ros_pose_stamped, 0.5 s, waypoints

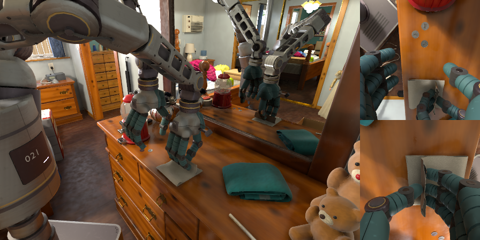R 722 162 40, -4 -4 -100, -71 -70 6, 1, tips 0 -8 228, 37 22 235, 0 21 232, -37 21 235. L 549 237 114, -4 4 -100, 70 71 0, 109, tips 0 70 232, 37 -67 234, 0 -68 235, -37 -67 235. Camera 748 -548 562, -7 90 -42, 100 7 -1
right_pose: {position: {x: 0.7218, y: 0.1621, z: 0.0405}, orientation: {x: 0.923, y: -0.384, z: -0.011, w: 0.027}}
right_gripper: {position: 0.0011}
right_thumb: {thumb_x: 0.0000, thumb_y: -0.0084, thumb_z: 0.2276}
right_index: {index_x: 0.0368, index_y: 0.0215, index_z: 0.2345}
right_middle: {middle_x: 0.0000, middle_y: 0.0210, middle_z: 0.2325}
right_ring: {ring_x: -0.0368, ring_y: 0.0213, ring_z: 0.2347}
left_pose: {position: {x: 0.5490, y: 0.2368, z: 0.1138}, orientation: {x: -0.380, y: -0.925, z: -0.010, w: 0.028}}
left_gripper: {position: 0.1095}
left_thumb: {thumb_x: 0.0000, thumb_y: 0.0702, thumb_z: 0.2318}
left_index: {index_x: 0.0368, index_y: -0.0674, index_z: 0.2344}
left_middle: {middle_x: 0.0000, middle_y: -0.0675, middle_z: 0.2347}
left_ring: {ring_x: -0.0368, ring_y: -0.0672, ring_z: 0.2348}

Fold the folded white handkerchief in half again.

right_pose: {position: {x: 0.7552, y: 0.1947, z: 0.0476}, orientation: {x: 0.923, y: -0.384, z: -0.011, w: 0.027}}
right_gripper: {position: 0.0567}
right_thumb: {thumb_x: 0.0000, thumb_y: -0.0436, thumb_z: 0.2316}
right_index: {index_x: 0.0369, index_y: 0.0404, index_z: 0.2345}
right_middle: {middle_x: 0.0000, middle_y: 0.0413, middle_z: 0.2349}
right_ring: {ring_x: -0.0369, ring_y: 0.0406, ring_z: 0.2347}
left_pose: {position: {x: 0.5490, y: 0.2367, z: 0.1138}, orientation: {x: -0.379, y: -0.925, z: -0.010, w: 0.028}}
left_gripper: {position: 0.1103}
left_thumb: {thumb_x: 0.0000, thumb_y: 0.0700, thumb_z: 0.2318}
left_index: {index_x: 0.0369, index_y: -0.0672, index_z: 0.2345}
left_ring: {ring_x: -0.0369, ring_y: -0.0670, ring_z: 0.2349}
